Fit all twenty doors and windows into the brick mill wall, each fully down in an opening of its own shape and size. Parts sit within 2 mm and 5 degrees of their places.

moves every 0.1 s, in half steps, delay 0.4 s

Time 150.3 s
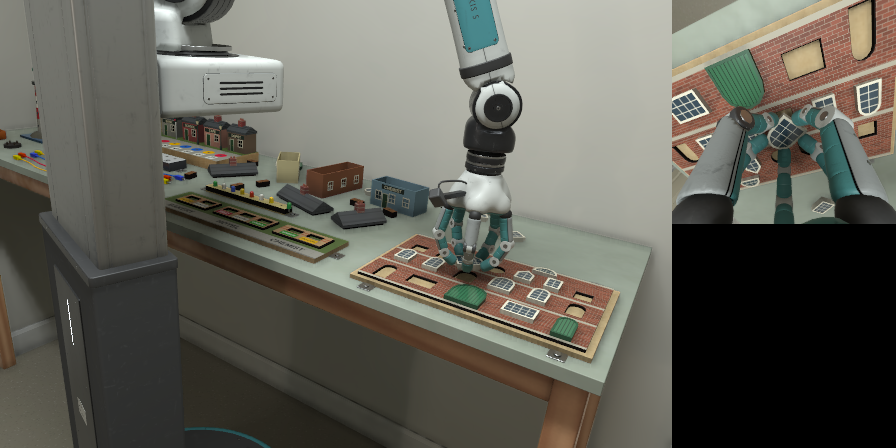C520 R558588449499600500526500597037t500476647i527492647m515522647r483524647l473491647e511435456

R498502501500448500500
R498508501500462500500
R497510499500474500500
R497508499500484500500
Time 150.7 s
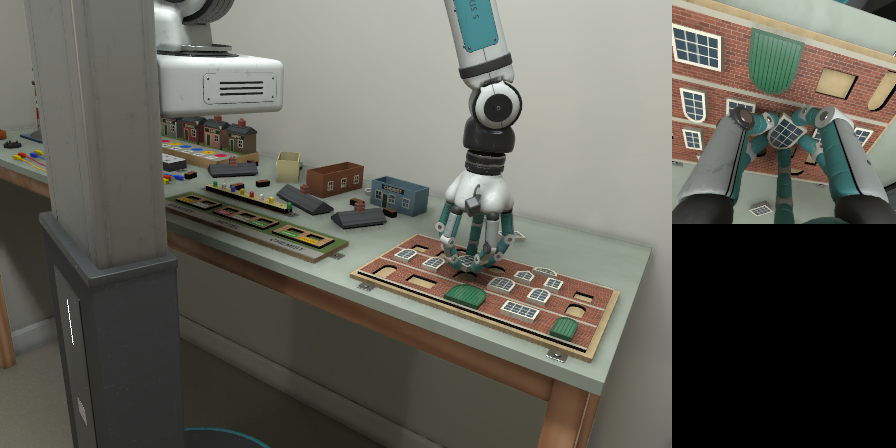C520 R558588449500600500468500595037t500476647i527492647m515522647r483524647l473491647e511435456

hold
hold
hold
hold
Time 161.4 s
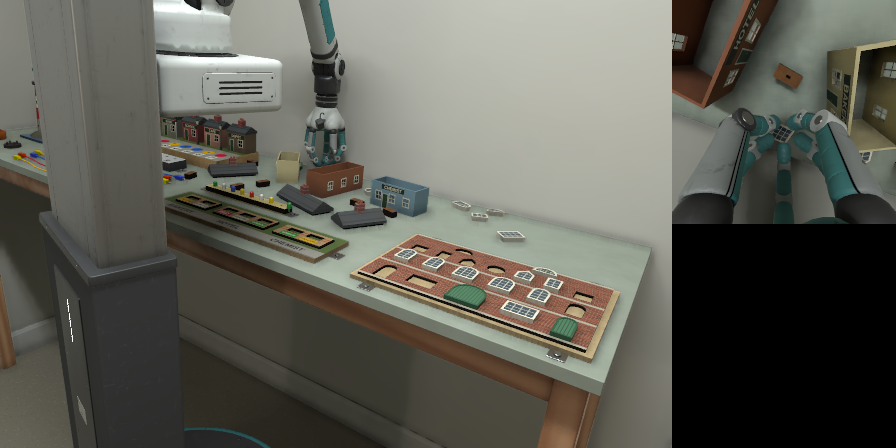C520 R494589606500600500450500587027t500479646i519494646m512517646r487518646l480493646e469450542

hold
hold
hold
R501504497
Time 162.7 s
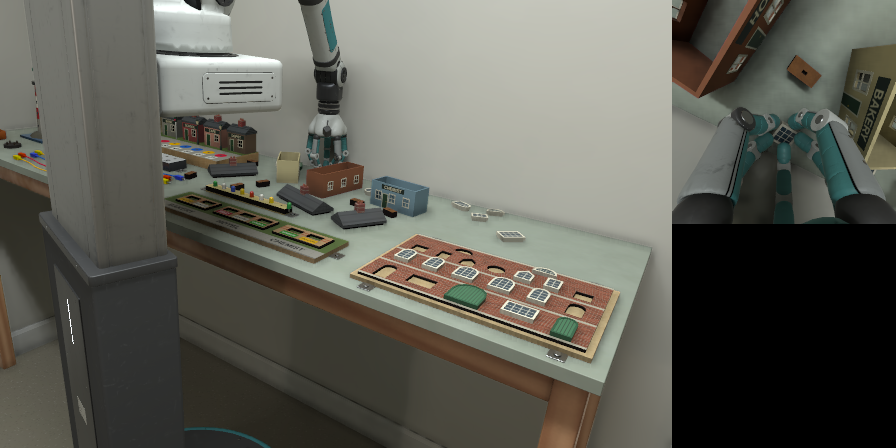C520 R496593608500600500442500582027t500478647i521493647m512517646r487518646l479493647e471455543

R497500478
R499498484t500498500i502499500m502502501r498503501l498499500
R499492488t500495500i505498500m503504500r496506501l495498500
R499486496500502500500t500494500i506498500m503505500r494509501l494498500
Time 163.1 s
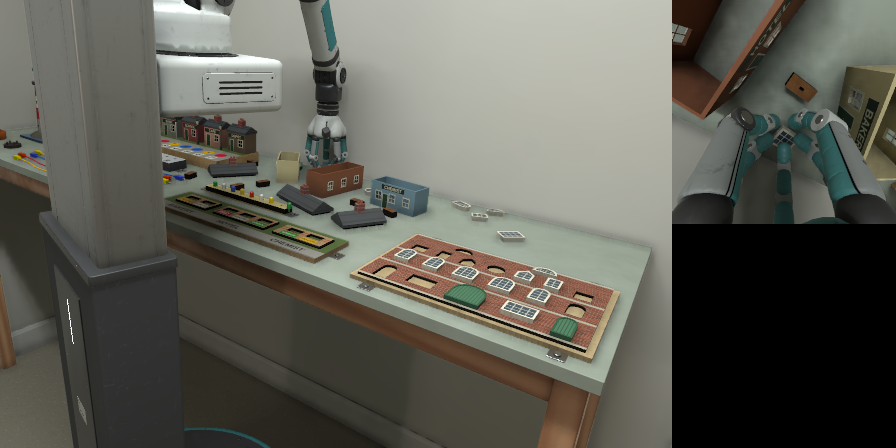C520 R495593603500600500442500582027t500478647i521493647m512517646r487517646l479493647e471452542

R500476500500506500500r496505500
R498472501498512501500i503499500r499502500
R498482504500520500500t500499500r500499500
R498496508500528500500r501499500
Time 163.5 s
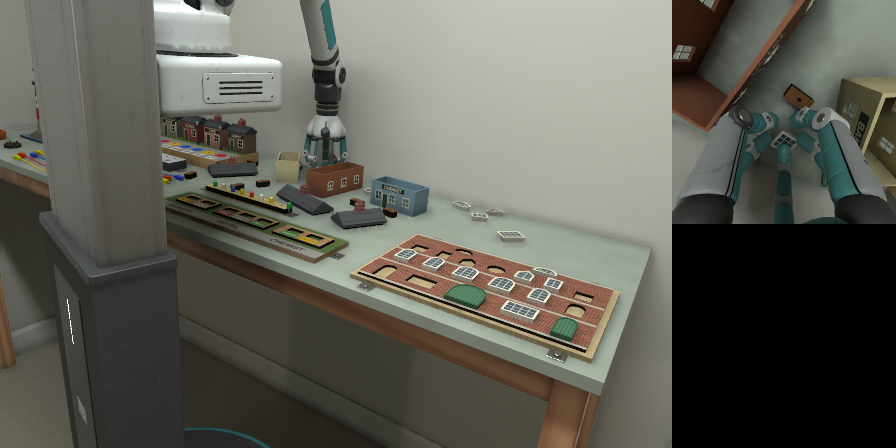C520 R495593601500600500442500582032t500476647i522493647m514520647r486519647l478492646e471450541

R501506512500532500500
R505510514500530500500
R504508509500520500500
R502502506500512500500
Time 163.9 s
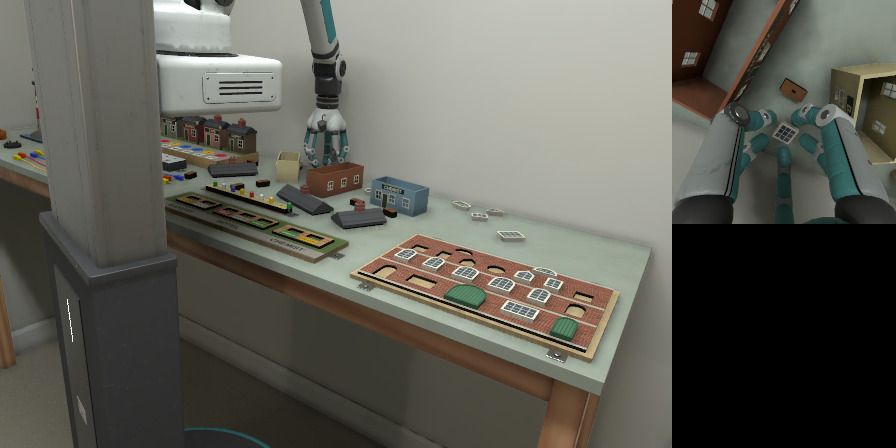C520 R494589602500600500452500588042t500472647i527491647m517523647r483524647l473491647e470448540

R501498502
hold
hold
hold
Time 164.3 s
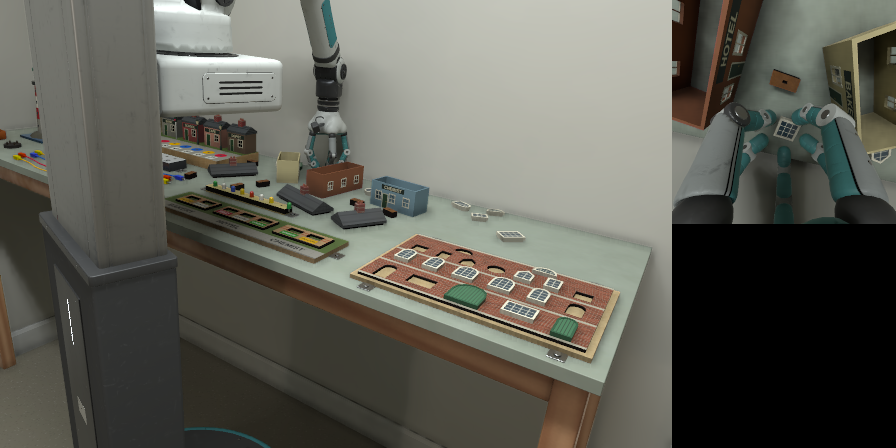C520 R495591605500600499469501595041t500471647i527491647m517523647r483523647l473491647e470451542

R498500501503504501500
R498502504501506502500
R498508501500504500500
R500514500
R501516497
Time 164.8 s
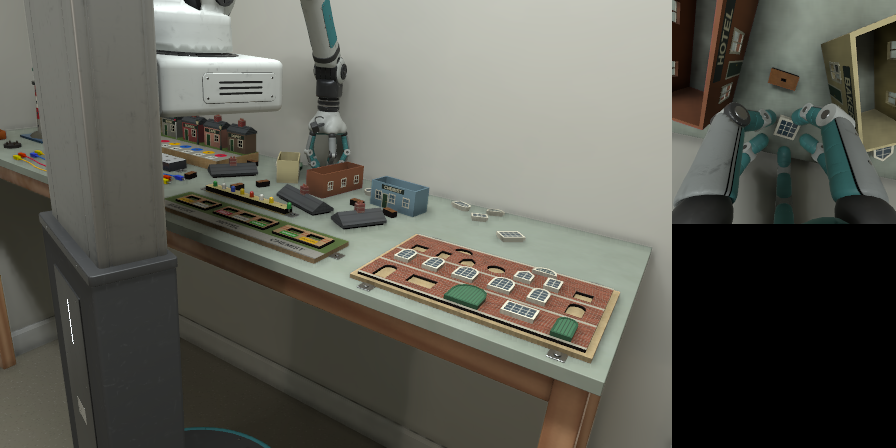C520 R495591605500600500471500596041t500471647i527491647m517523647r483523647l473491647e470452542

R501512497t500502500i498501500m499498500r501498500l502501500
R501506497t500505500i495502500m497495500r503495500l505502500
R498504497500502500500t500505500
Rt500505500i495502500m496495500r504495500l505502500
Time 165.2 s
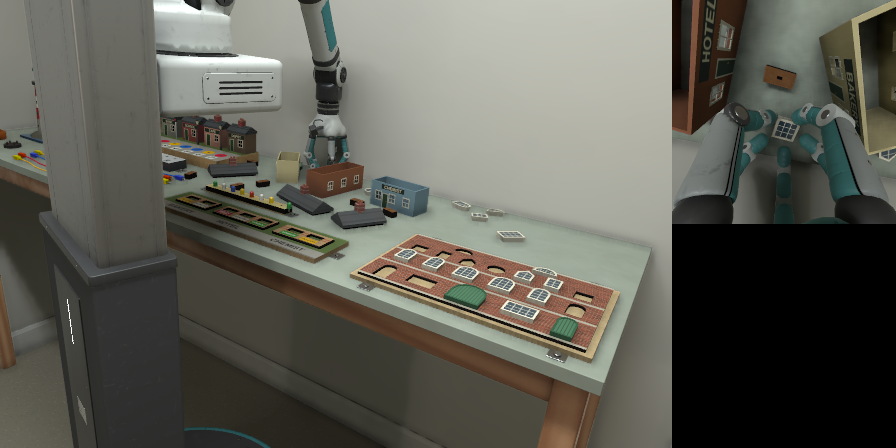C520 R495594606500600500473500596041t500471647i527491647m517523647r483523647l473491647e471454543

Ri495501500m499499500r504495500l505502500
R501498497t500499500i499500500m499499499r504495500l500500499
Rt500504498i495501497m496494496r503496497l505502497
R501498497i495502497m495493496
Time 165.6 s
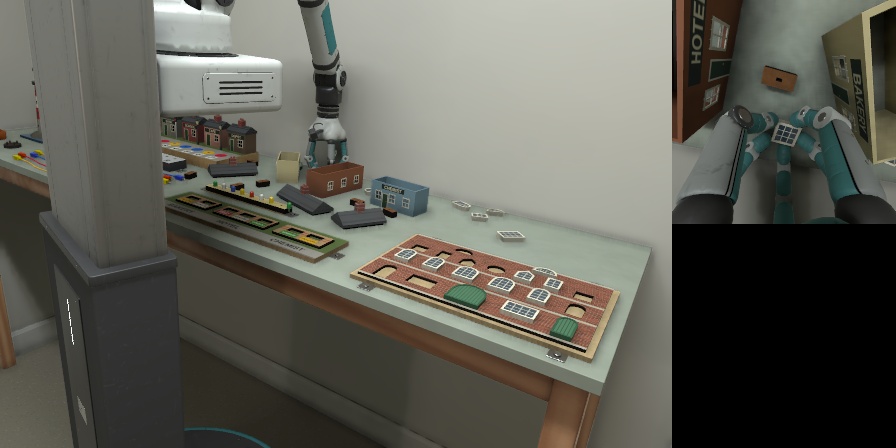C520 R495595606500600500474500597033t500476647i523493647m514520647r486519647l477492647e471455543

R501490497m496494497
R501478494
R509458484500504500500
R517440471500510500500
R527430455500518500500
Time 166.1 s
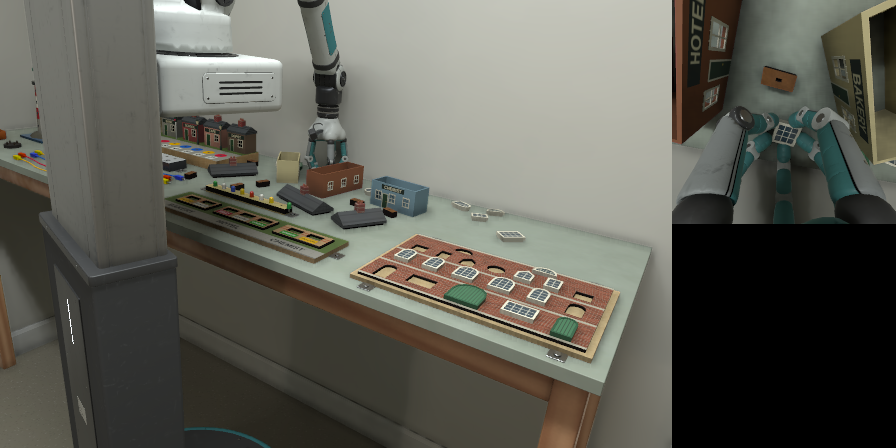C520 R495595606500600500474500597030t500477647i522492647m514519647r487517647l478492647e471456543

R535430439500524500500
R544442426500530500500
R549458417500534500500
R555476411500536500500
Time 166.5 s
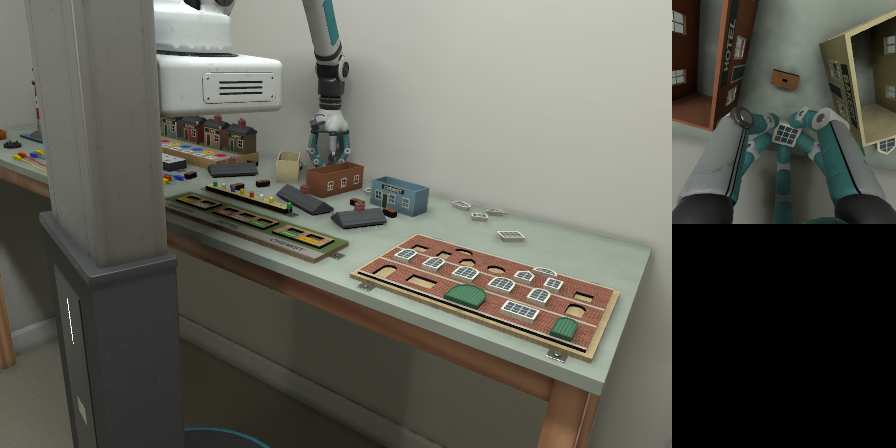C520 R497588603500600500478500597030t500477647i522493647m514519647r487517647l478492646e471449540

R557486407500538500500
R558494404498540501500
R558498404498540501500
R558500404499538498500
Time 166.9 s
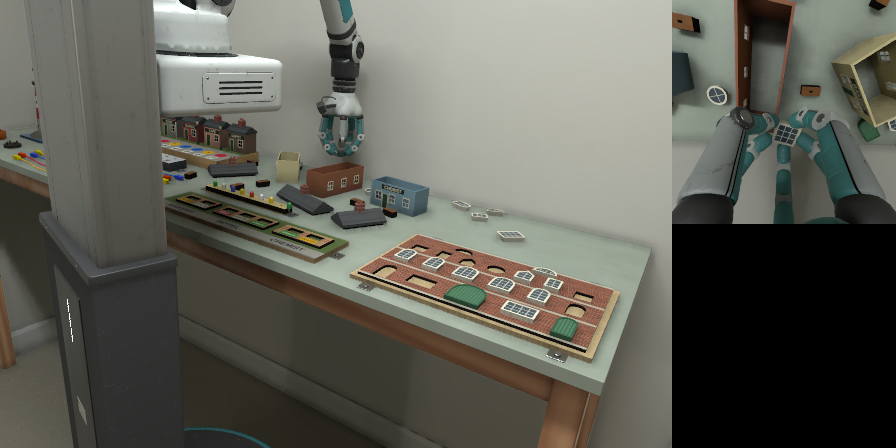C520 R506576589500600500499500600030t500477647i522493647m514519647r487517647l478492646e475435529

R558500404499538498500
R558502404500538500500
R558502404500538500500
R558500404499538498500
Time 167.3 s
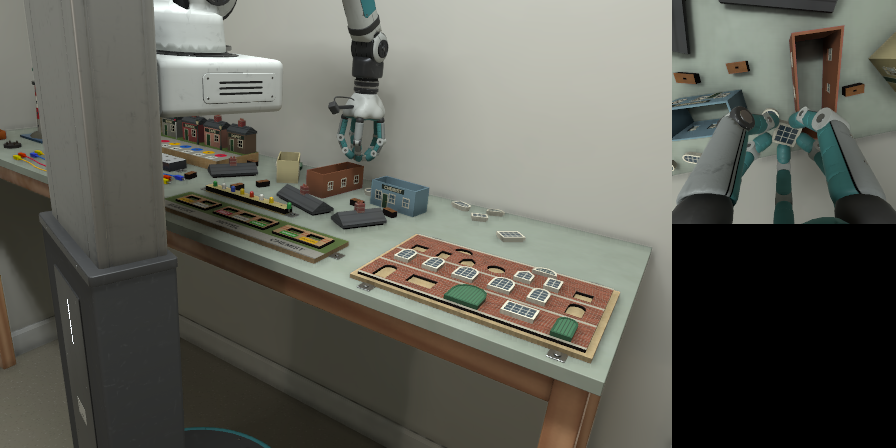C520 R518574569499600500528500596030t500477647i522493647m514519647r487517647l478492646e482430520

R558500404499540498500
R558502404500540500500
R558506404500538500500
R557508407497538499500
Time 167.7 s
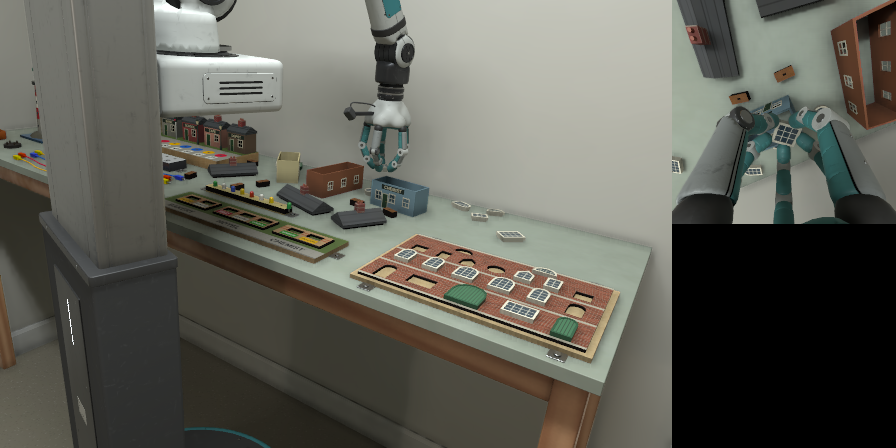C520 R531575549500600501554500584030t500477647i522493647m514519647r487517647l478492646e489427510

R557508407497538499500
R558510404499538498500
R558510404500540500500
R556510405500540500500
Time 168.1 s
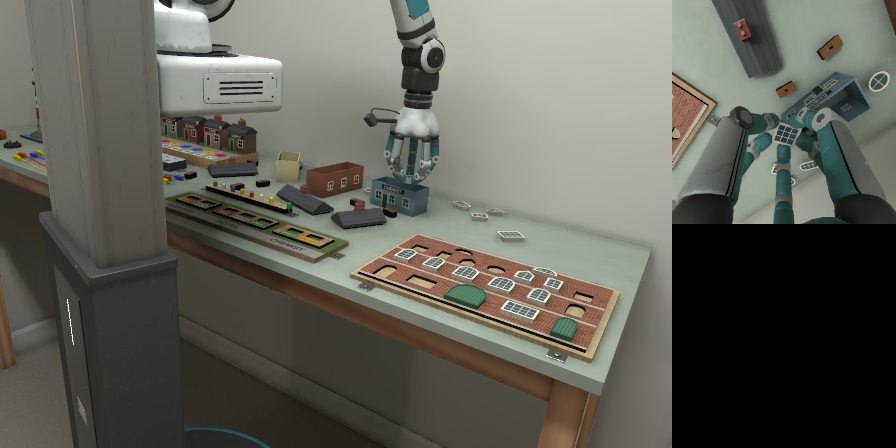C520 R542575531500600501574500568030t500477647i522493647m514519647r487517647l478492646e496427499

R556510405499538498500
R557510407499538498500
R557510407499538498500i494502497m497495498r503497498
R557510407499540498500
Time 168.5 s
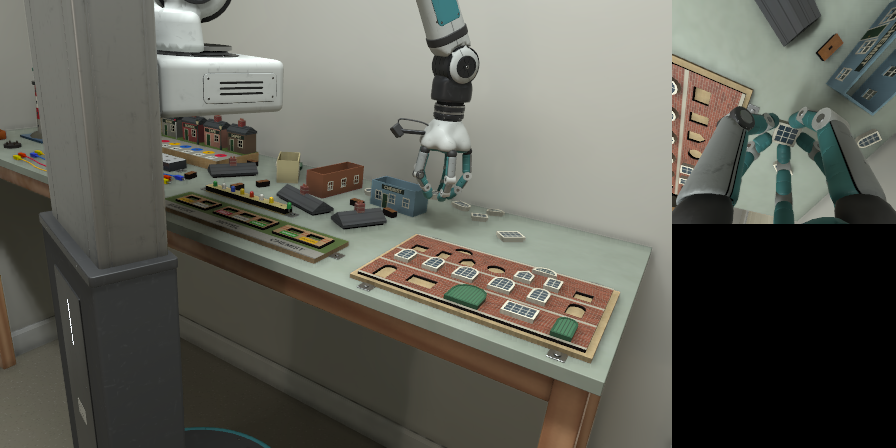C520 R556578508499600500591500541030t500477647i522493647m514519647r487517647l478492646e504430489

R556510405500540500500
R556510405500538500500
R556510405499538498500
R557510407499538498500
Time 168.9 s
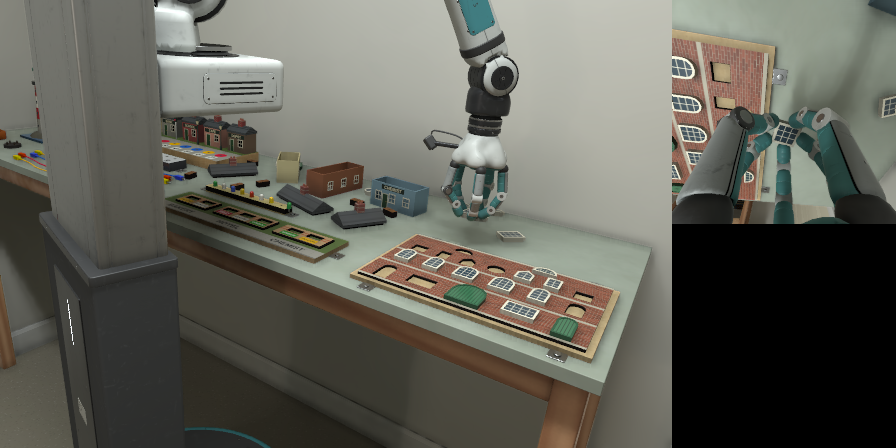C520 R567580491500600500599500516030t500477647i522493647m514519647r487517647l478492646e511435478

R555510408499538498500
R555510408499540498500
R555510408500540500500
R551510416500538500500
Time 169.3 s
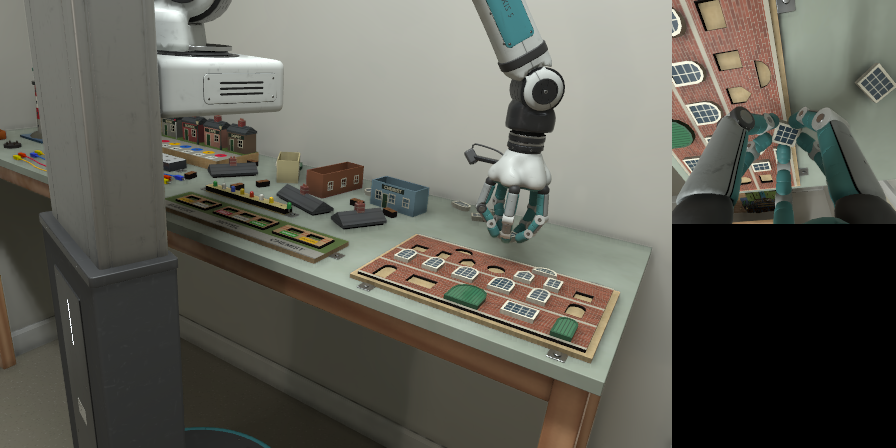C520 R580583470500600501599501487030t500477647i522493646m514519647r487518647l478492646e516442467

R542508427497538499500
R527504452497538499500
R515502475499542498500
R504500492499556498500
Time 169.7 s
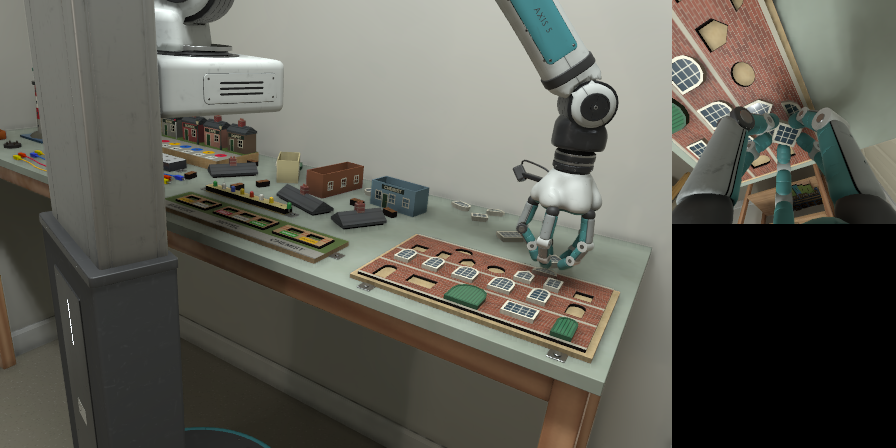C520 R594586448500600501589501455030t500477647i522493646m514519647r487518647l478492646e521452456

R501498497499566498500
R497502499499556498500
R496508501499540498500
R496510501500526500500t500504498i495502498l503503499
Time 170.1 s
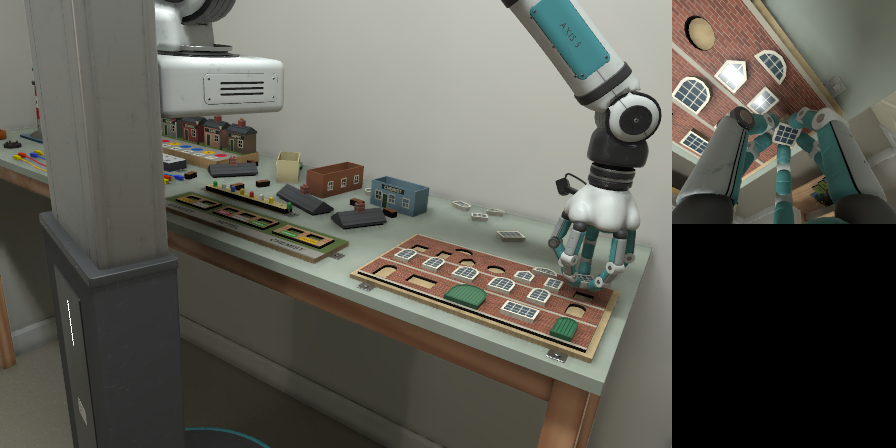C520 R601588436499600500573501431030t500477647i522493646m514519647r487518647l478492646e523460451

R498506501500516500500
R498502501
hold
hold
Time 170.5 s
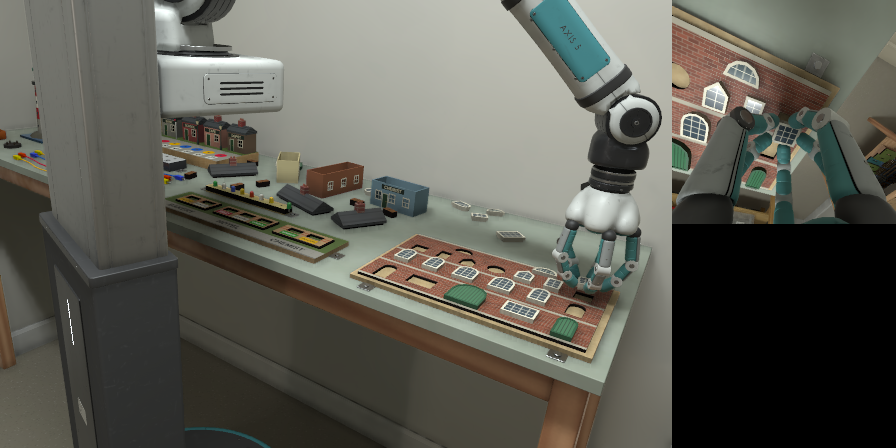C520 R601589436500600500540500408030t500477647i522493646m514519647r487518647l478492646e524461451

R497496499
hold
hold
R496498501
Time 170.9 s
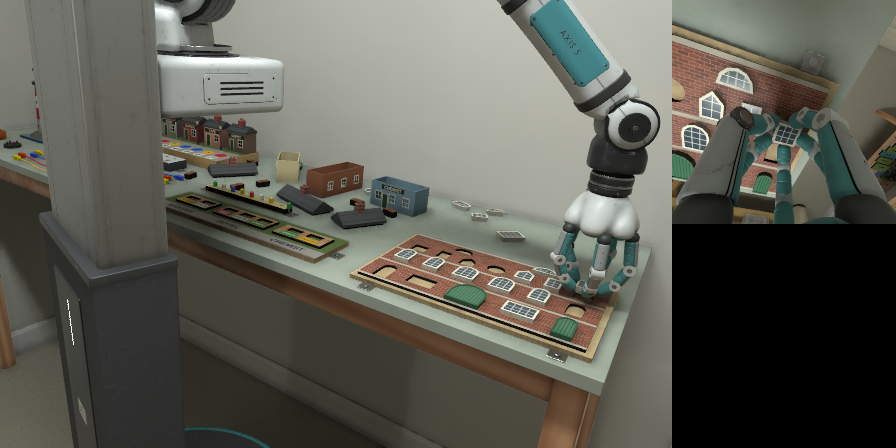C520 R601590436500600500533500406030t500477646i522493646m514520647r487518647l478493647e524462451

R495498503
hold
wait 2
R497502499i495503497r504496498l504502498
R497506499502502499500t500502499i496502498m497496499r503497499l503501499
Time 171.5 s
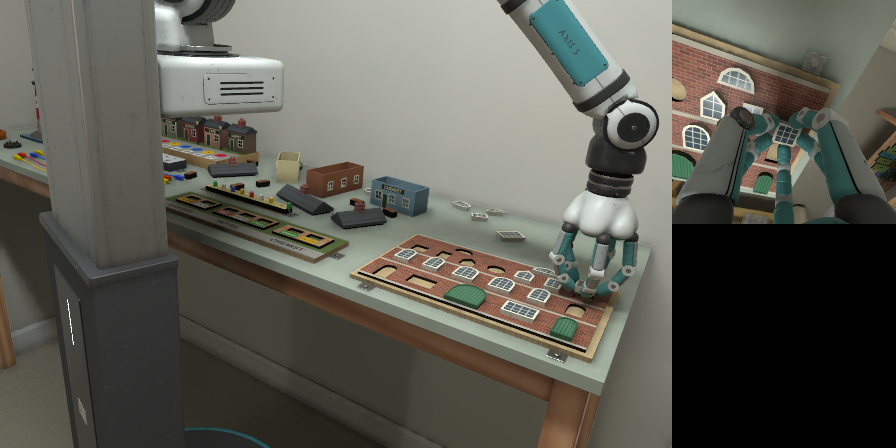C520 R601590436500600500533500406030t500477646i522493646m514520647r487518647l478493647e524462451

R497508499t500501500i499501500m499499500r501499500l501500500
R497506499500500500500t500499500i500499500m500500499r500500499l499500500
R497506499i501499500m501500499r500500499
Rt500499500m501500500r499501500l499500500
R498500501t500499500i501500500m501501500r499501500l498500500
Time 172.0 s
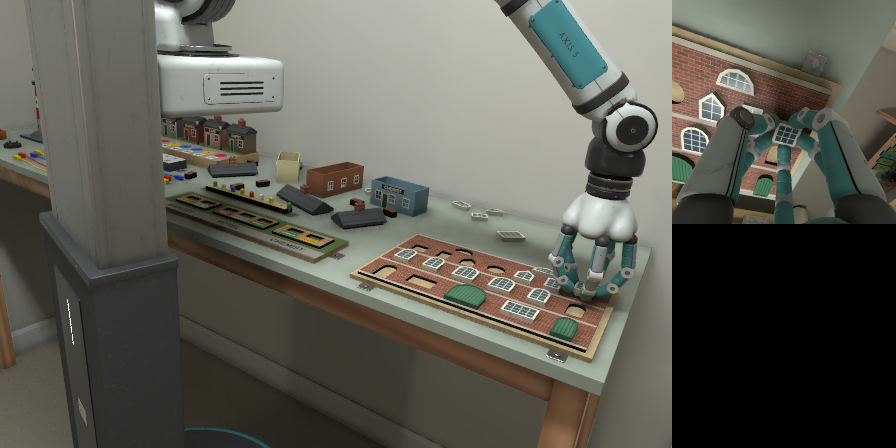C520 R601591436500600500532500405030t500477646i522493646m514520648r487518647l478493647e524462451

Rt500497500i503499500m502503500r498503500l497499500
Rt500496500m502504500r498503500l496499500
Rt500498500m502503500
hold
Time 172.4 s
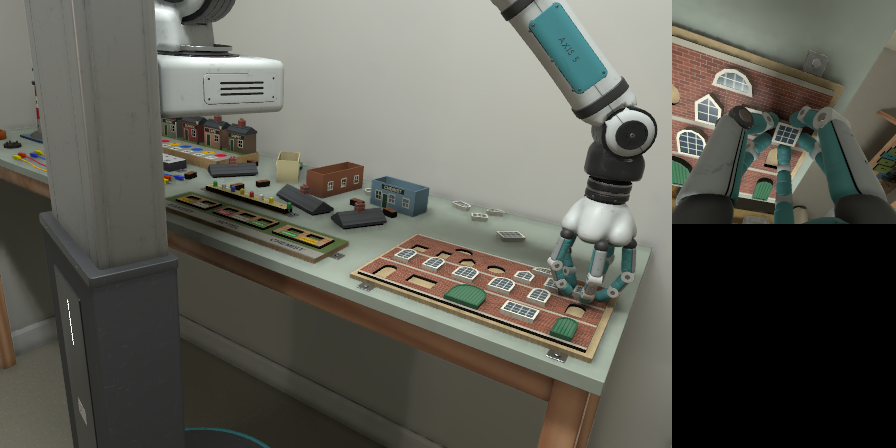C520 R601593436500600500533500406033t500476647i524492647m515521647r486519647l477493647e524464451

hold
R496492501
R495482503
R494470516500496500500t500499500m500499500r499501500
R490464534500492500500t500498500i501500500m500500499r499502500
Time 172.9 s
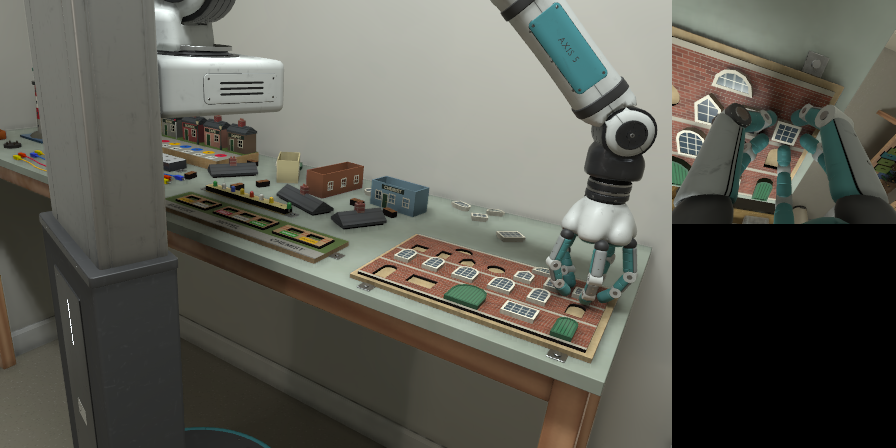C520 R601593436500600500533500406040t500473647i526492647m517524647r484522647l473491647e525464451

R483468560500486500500t500495500i505498500m502503500r497504500l496499500
R476478585500480500500t500492500i508497500m504506500r495506500l493497500
R474486599500478500500t500490500i510497500m506508500r494508500l490497500
R473490604500476500500t500489500i511497500m506509500r493509500l489496500
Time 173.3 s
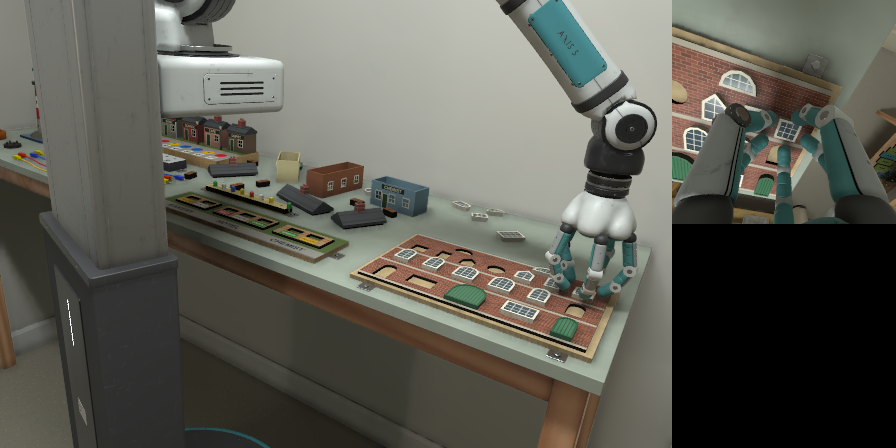C520 R601590438500600500534500406040t500473647i526492647m517524647r484522647l473491647e524461451

R471492605500476500500t500490500i510497500m506508500r494509500l490497500
R471492605500474500500
R471494605501474502500
R473496604501476502500
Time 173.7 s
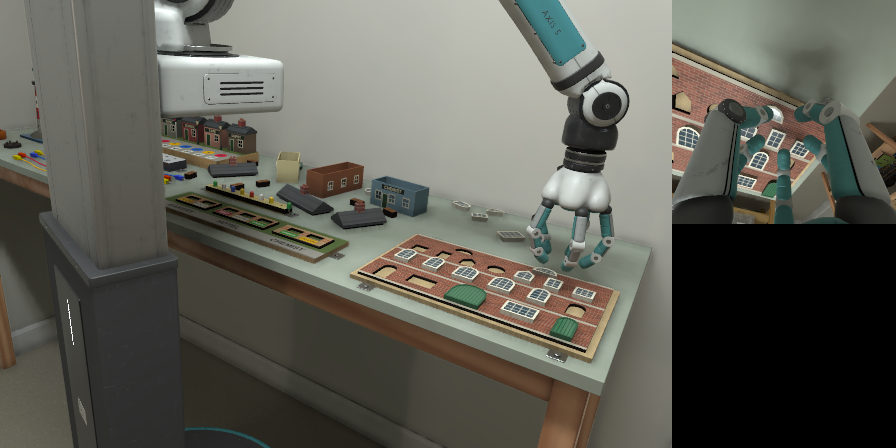C520 R597585454500600500546500411055t500464647i533489647m521529647r479528647l467489647e522453460

R473498604502476499500
R471500605502476499500
R474502606500476500500
R474504606501476502500
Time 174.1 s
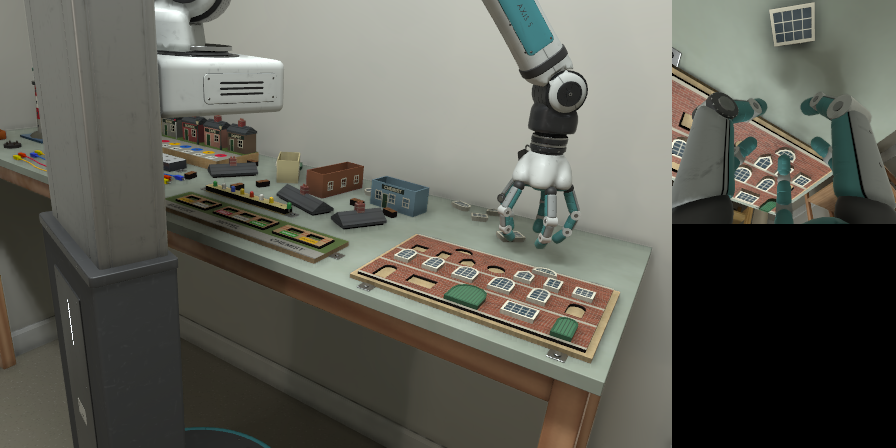C520 R591584477500600499562500421074t500455647i543486647m526536647r474536647l457486647e520448472

R473506604501474502500
R471506603502474499500
R473508604502476499500
R474508603500476500500
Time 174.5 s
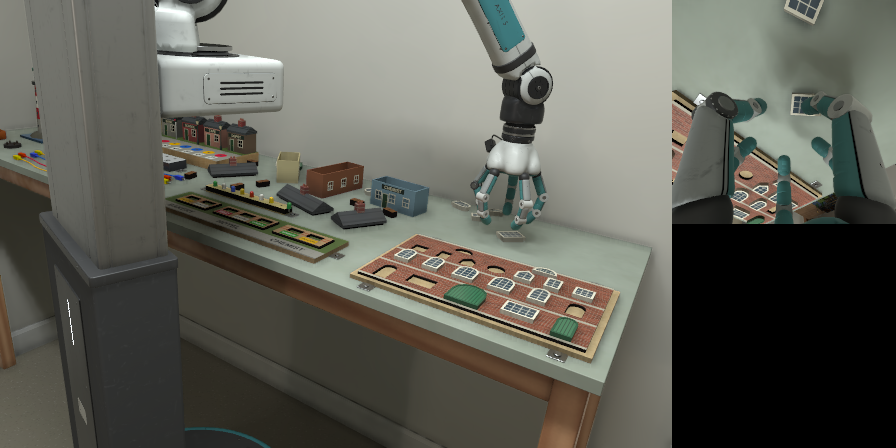C520 R585584500500600499575499434075t500454647i543486647m527537647r473537647l457486647e517447484

R473510601500476500500
R475512600503476501500
R476514588503478501500
R480514570500484500500
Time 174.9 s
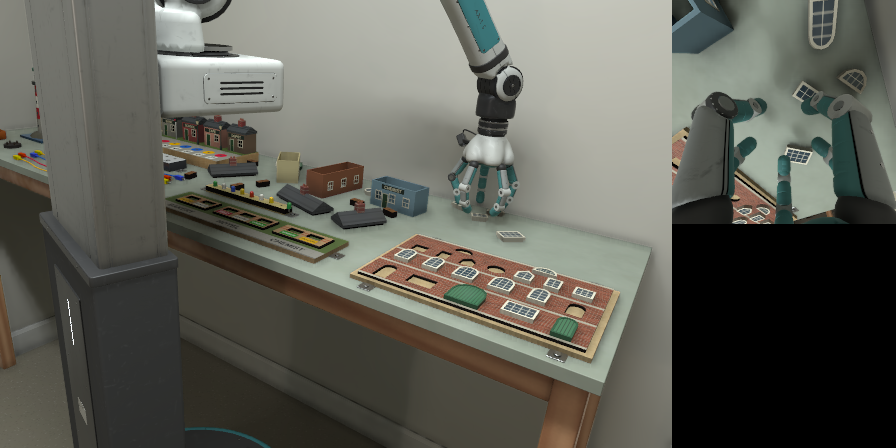C520 R580586523500600500586500449075t500454647i543486647m527537647r473537647l457486647e515449496

R488510542500490500500
R495506521
R498502504502498499500
hold
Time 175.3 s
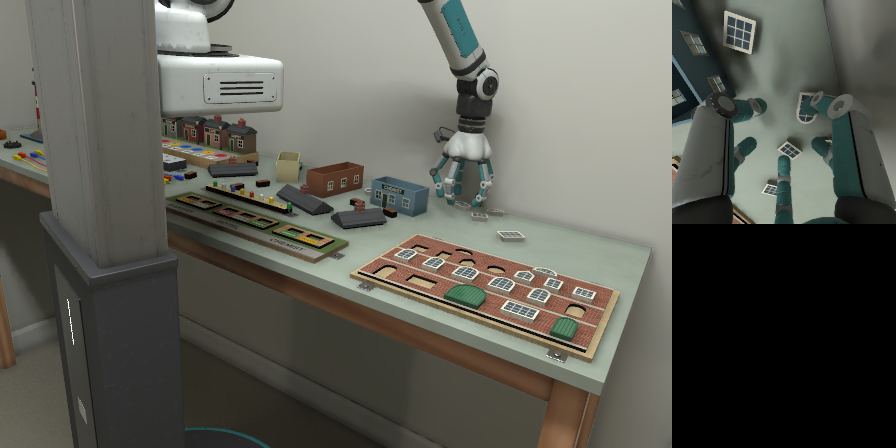C520 R575589544500600500594500465075t500454647i543486647m527537647r473537647l457486647e512454507

R501498497
hold
R501500497
R501506497
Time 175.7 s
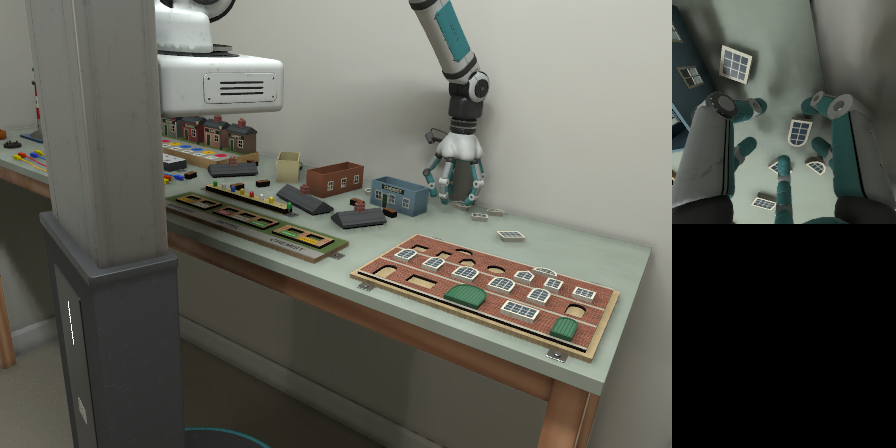C520 R573591550500600499595500469075t500454647i543486647m527537647r473537647l457486647e511457511

R502512496
R502514496
R499512496
R495506496
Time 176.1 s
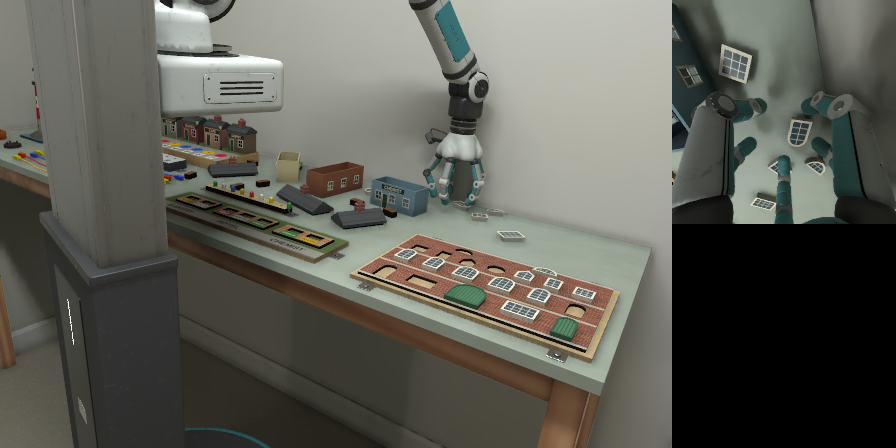C520 R573591550500600500595500469075t500454647i543486647m527537647r473537647l457486647e511457511

R492500496
R487496492
R482498488
R480498489
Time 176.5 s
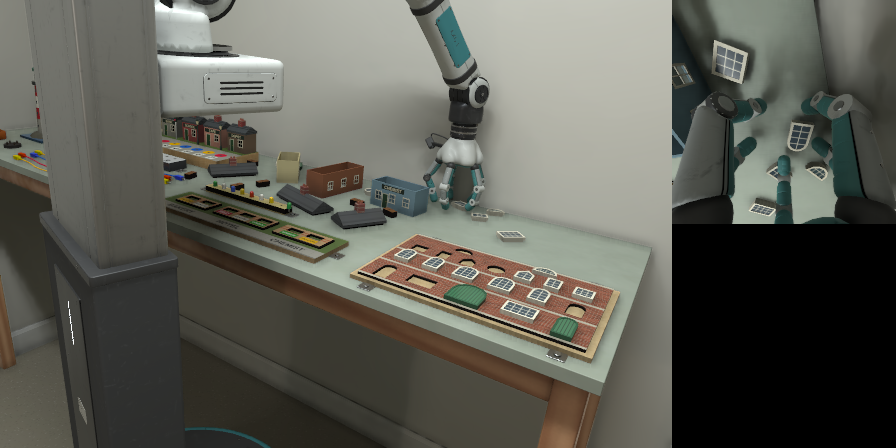C520 R573594550500600500595500469075t500454647i543486647m527537647r473537647l457486647e512459511

R480498489
R484498491
R490498492
R494492495501498502500
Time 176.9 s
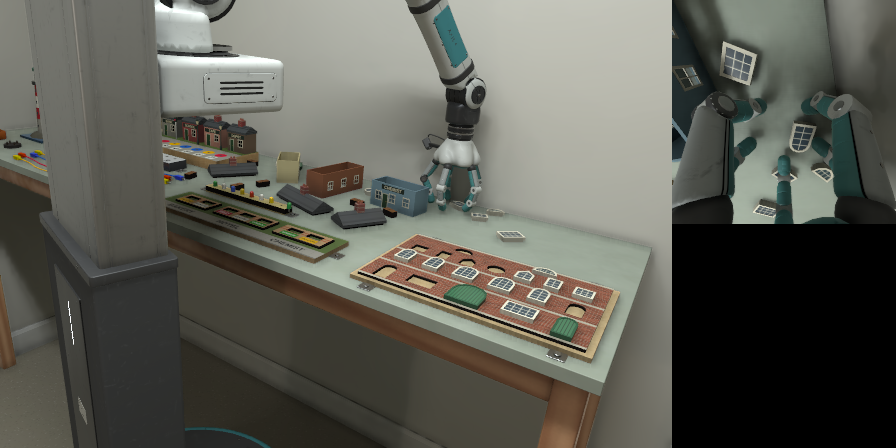C520 R571594549500600500595500469075t500454647i543486647m527537647r473537647l457486647e511458511

R498484497501496502500t500502500i498500500m499498500r501498500l502501500
R503474498500490500500t500505500i495501500m497495500r503495500l506502500
R508468497500480500500t500508500i491503500m495493500r505492500l509503500
R509466496500472500500t500505500i495502500m497496500r503495500l506502500
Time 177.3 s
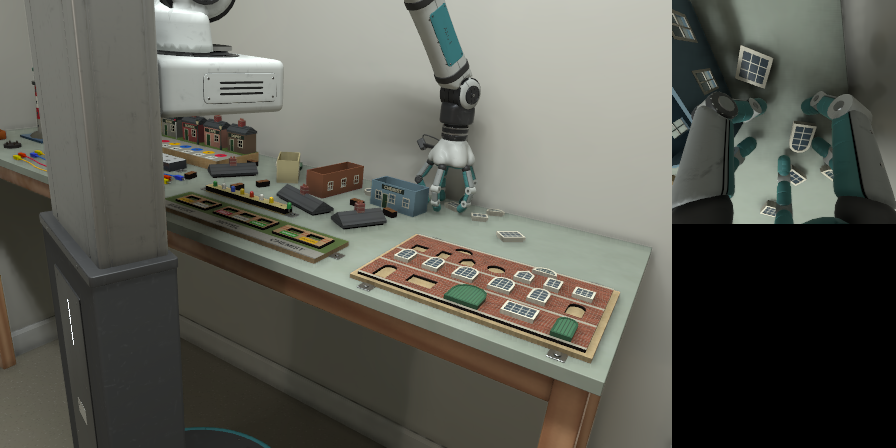C520 R568594547500600500595500469075t500454647i543486647m527537647r473537647l457486647e510455511

R509468496500466500500t500505500i495502500m497496500r504495500l506502500
R512478499500462500500i498501500m499498500r501499500l502500500
R513492501500464500500t500504499i494502498m496495498r504495498l506502498
R514512503500470500500t500501500i498500500m499499500r501498500l502500500
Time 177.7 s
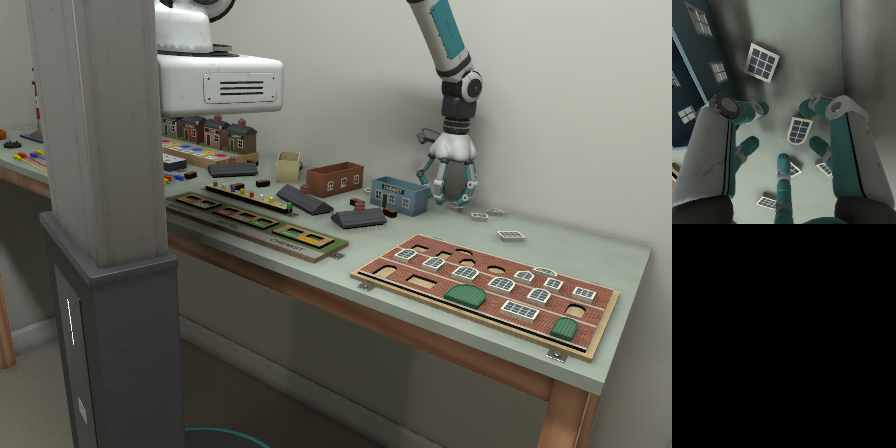C520 R569590547500600500597500477065t500459647i539487647m524533647r476533647l462488647e509452510

R513526505500476500500t500501500i498500500m499499500r501498500l502501500
R509526506500486500500t500503499i497501499m498497499r502497499l504501499
R505518504500494500500t500500501i499500500m500499500r501500500l501500500
R501508502t500500501r500501500l498499500
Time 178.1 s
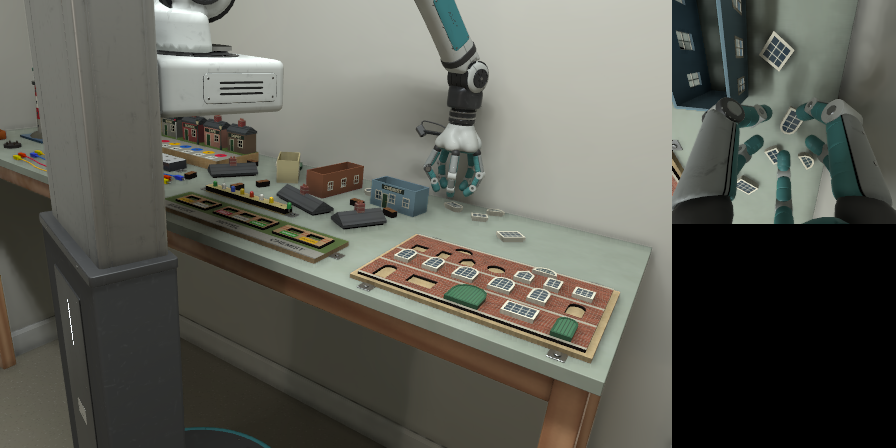C520 R571585547500600500600500504055t500464646i534489646m521529646r479528647l467489647e509451509

Ri501500501m500501501
hold
hold
hold
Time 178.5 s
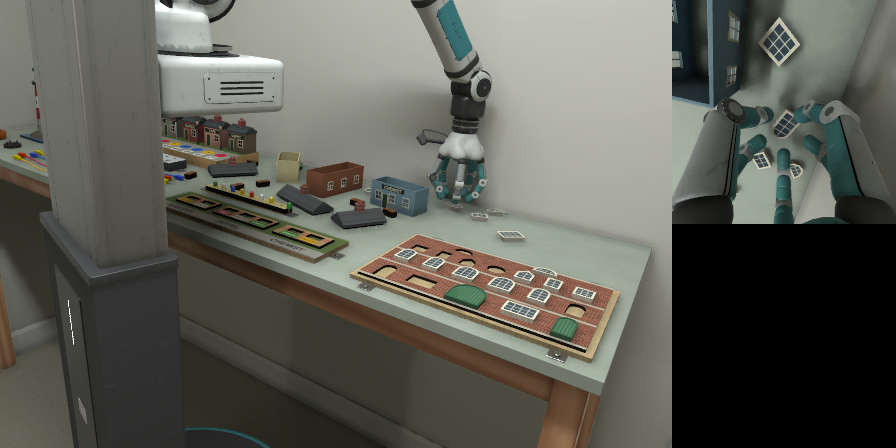C520 R573590548500600500599500516049t500467646i531490646m519526646r481526646l471490646e511456510

R501498497
R502498496
hold
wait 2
R499506498
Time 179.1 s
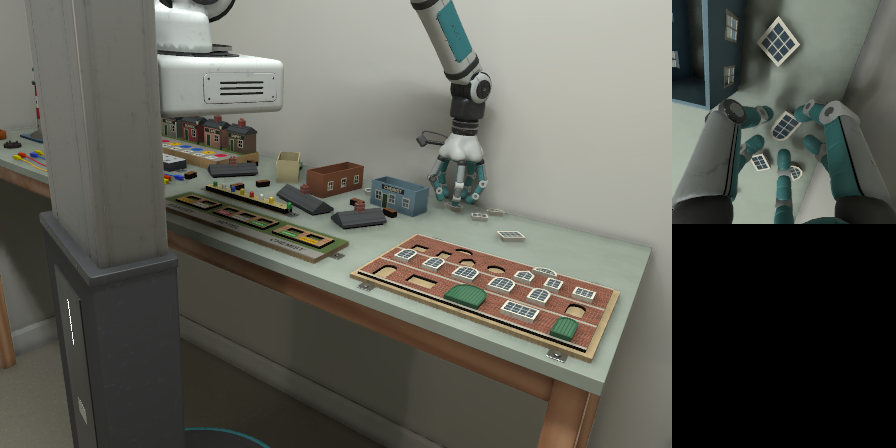C520 R573591549500600500599500516051t500466647i532490647m520527647r481527646l468489646e511457510

R500516500
R500518500
R499514498t500503499i498501500m499498500r501499500l501501500
R499508498t500506499i495502500m497496500r502496500l504502500
R499504498t500506500m497496500
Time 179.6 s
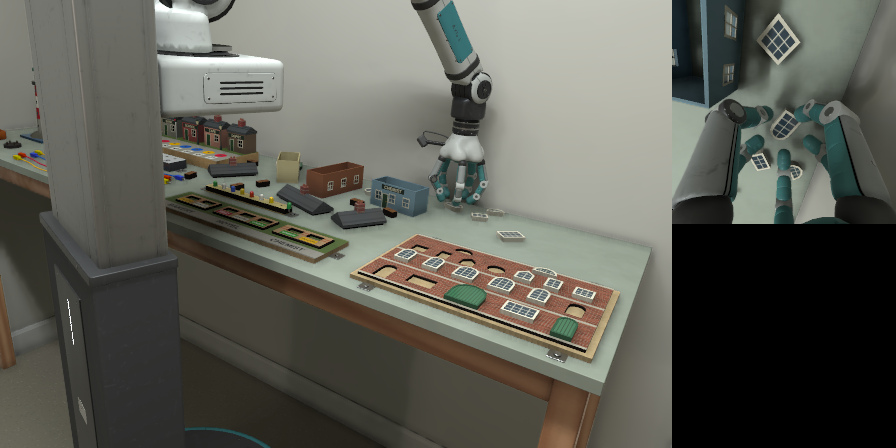C520 R574591548500600500599500516051t500466647i532490647m520527647r480527646l468489646e512457510

Rt500504500i495501500m497496500r503496500l504501500
Rt500504500i495501500m497496500r503497500l505501500
Rt500505500i495502500m497496500r503497500
Ri500500499m497495500r500501500l500499500
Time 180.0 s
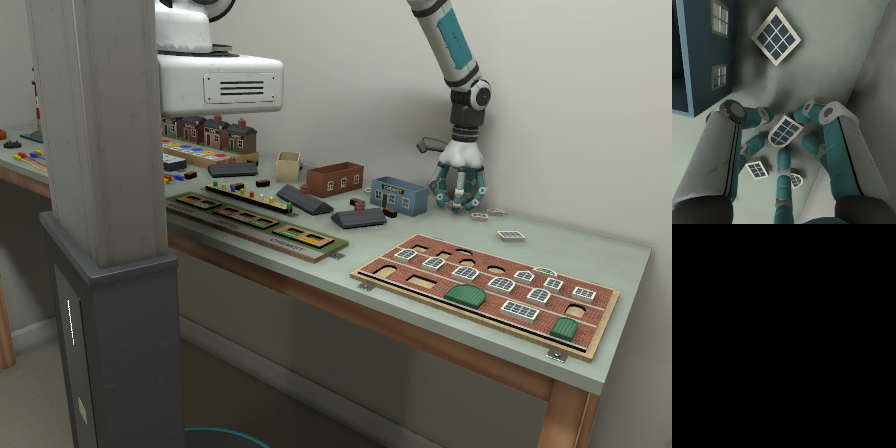C520 R574595549500600500599500516047t500469646i530490647m519526647r481526646l469490646e512460511

Rt500505500i500500499m497495500l499500500
Rt500505500m497495500
Rt500501500m497495500
R501492497t500502498i495502498m497496497r503496498l505502498
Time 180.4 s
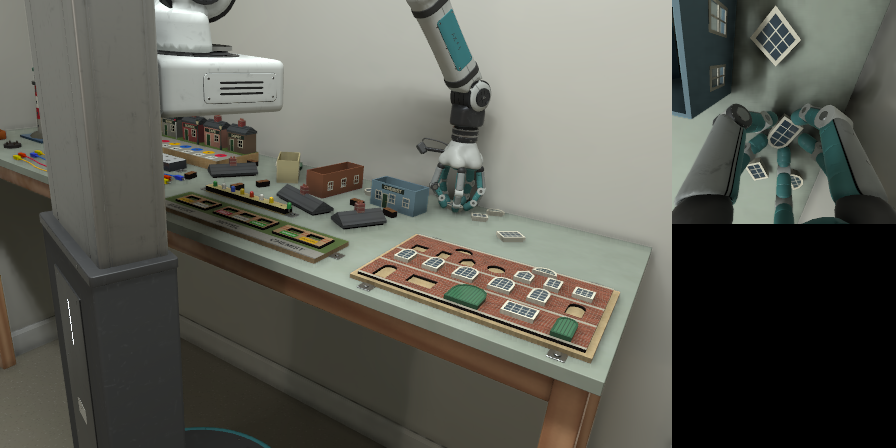C520 R574595549500600500599500516037t500475646i526491648m515521647r483523647l472491647e513460511

R500484493500498500500t500503498i494502498m497495497r503495498l506502498
R502474479500492500500m497496497
R505468465502484499500i496501499
R507472444502474499500
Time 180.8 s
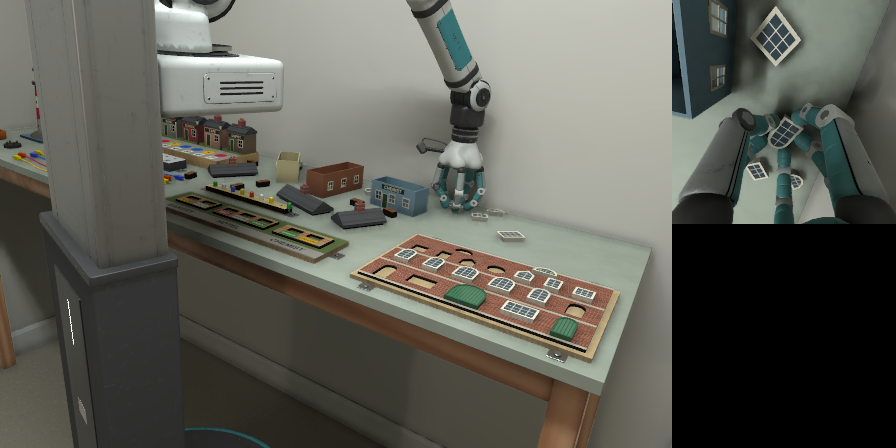C520 R574595549500600500599500516033t500478647i527491647m513517648r483524647l471491647e512460511

R510480427500466500500
R512486419498462501500
R512490416498462501500
R512490416500462500500
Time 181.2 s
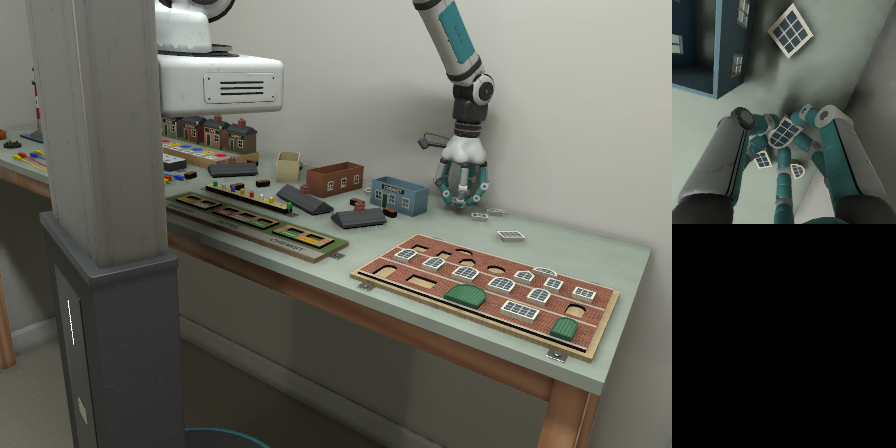C520 R574592546500600500598500520031t500478647i526492647m512517647r484523646l473491647e512456508

R512490416500460500500
R512490416500460500500
R512490416500460500500
R511492417500462500500i495501498m498495497r502497499
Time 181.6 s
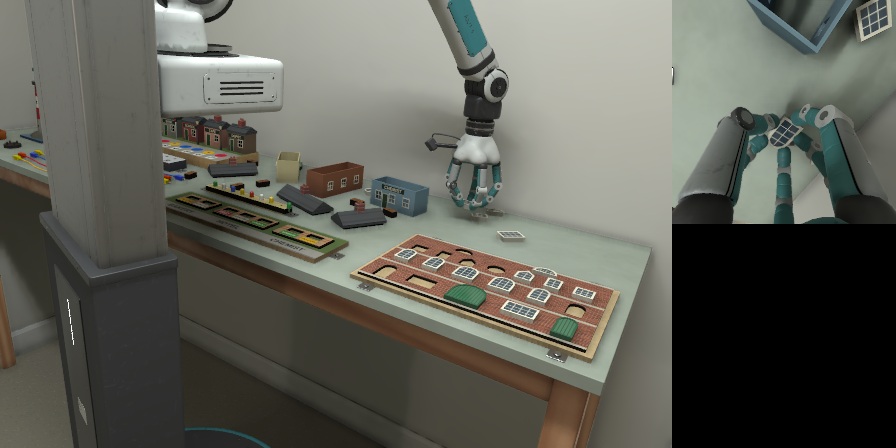C520 R577588529500600500588500547031t500478647i526492647m512517647r484523646l473491647e514450500

R512492419499462498500
R511494417497460499500
R511494417498460501500
R511496417500462500500
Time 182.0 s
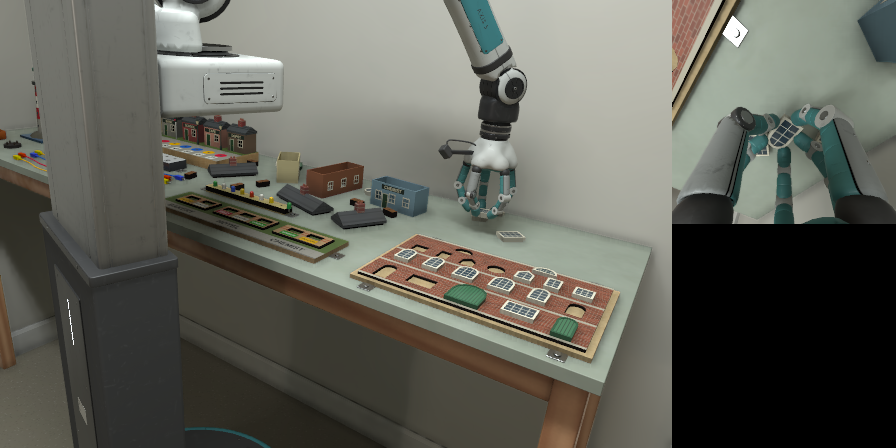C520 R580586513500600500574500568031t500478647i526492647m512517647r484523646l473491647e516447490

R511496417500462500500
R511498417500460500500
R512498419500460500500
R512498419499462498500
